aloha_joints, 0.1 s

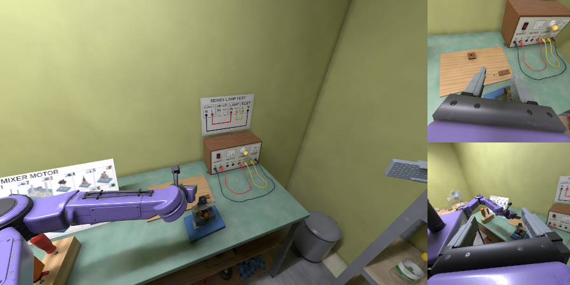R joints 141 102 82 128 146 69 -58, 322 -211 1365, 20 98 -7, 98 -20 1, 94. L joints 100 63 74 131 8 88 62, 548 221 1041, 81 12 -58, 14 -99 0, 54. Torso joints 773. Base. Camera 139 19 1514, 85 19 -50, 22 -98 0
[1.748, 1.102, 1.298, 2.290, 0.136, 1.530, 1.089, 0.57, 2.461, 1.776, 1.436, 2.233, 2.554, 1.202, -1.019, 1.00, 0.773, 0.000, 0.000, 0.000]

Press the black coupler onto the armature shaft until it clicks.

[1.778, 1.290, 1.307, 2.267, 0.241, 1.385, 0.988, 0.65, 2.461, 1.777, 1.436, 2.233, 2.553, 1.203, -1.019, 1.00, 0.773, 0.000, 0.000, 0.000]
